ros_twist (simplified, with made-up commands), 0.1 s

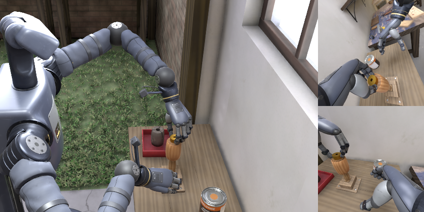R 461 -111 168, 8 57 -82, 99 -13 0, 85, tips 15 -3 125, 21 96 125, 4 96 125, -12 97 122, -28 97 106. L 528 34 230, -1 0 -100, -43 90 0, 25, tips 14 -27 124, 21 -67 126, 4 -66 125, -12 -61 122, -27 -63 110. Base. Camera 294 -1014 1117, 13 81 -57, 99 -13 4

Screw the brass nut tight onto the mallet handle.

right_twist: {linear: {x: 0.000, y: 0.000, z: 0.000}, angular: {x: 0.00, y: 0.00, z: 0.00}}
right_gripper: {position: 0.085}
right_thumb: {thumb_x: 0.000, thumb_y: 0.000, thumb_z: 0.000}
right_index: {index_x: 0.000, index_y: 0.000, index_z: 0.000}
right_middle: {middle_x: 0.000, middle_y: 0.000, middle_z: 0.000}
right_ring: {ring_x: 0.000, ring_y: 0.000, ring_z: 0.000}
right_little: {little_x: 0.000, little_y: 0.000, little_z: 0.000}
left_twist: {linear: {x: 0.000, y: 0.000, z: 0.000}, angular: {x: 0.01, y: -0.03, z: -1.61}}
left_gripper: {position: 0.010}
left_thumb: {thumb_x: 0.000, thumb_y: 0.000, thumb_z: 0.000}
left_index: {index_x: 0.000, index_y: 0.000, index_z: 0.000}
left_middle: {middle_x: 0.000, middle_y: 0.000, middle_z: 0.000}
left_ring: {ring_x: 0.000, ring_y: 0.000, ring_z: 0.000}
left_little: {little_x: 0.000, little_y: 0.000, little_z: 0.000}
cmd_vel: {linear: {x: 0.000, y: 0.000}, angular: {z: 0.00}}
